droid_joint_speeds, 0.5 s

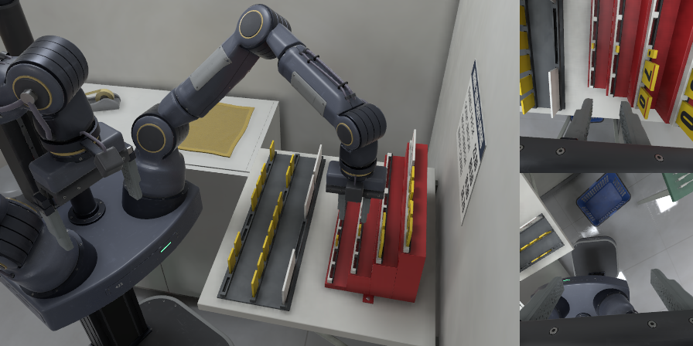R joints -19 11 16 70 -21 110 30, 377 -147 476, 0 0 -100, 0 -100 0, 110. L joints 27 37 38 78 -43 78 -48, 537 290 208, 0 0 -100, 91 43 0, 34. Torso joints 584. Base. Camera 886 -371 978, -50 56 -66, 77 63 -6

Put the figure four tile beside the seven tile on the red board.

[0.00, 0.00, 0.00, -0.01, 0.00, 0.00, 0.00, 0.00, -0.13, -0.17, 0.02, 0.74, -0.02, -0.39, 0.56, 0.69, -0.001, 0.000, 0.000, 0.000]
